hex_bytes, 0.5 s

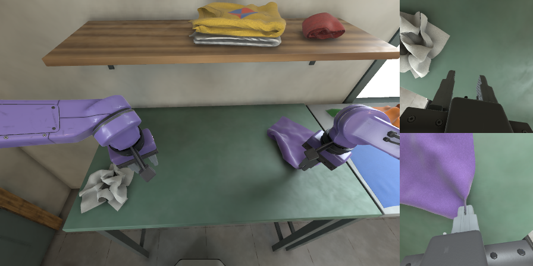R 335 480 296, -8 99 11, 59 14 -79, 2. L -152 418 262, 1 98 19, 90 -9 42, 40. Base. Head 0 48. Camera 519, 0 74 67, 100 0 0

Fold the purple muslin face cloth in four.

39560F86C7B5738B19FD8800800800800800800933800800800800800
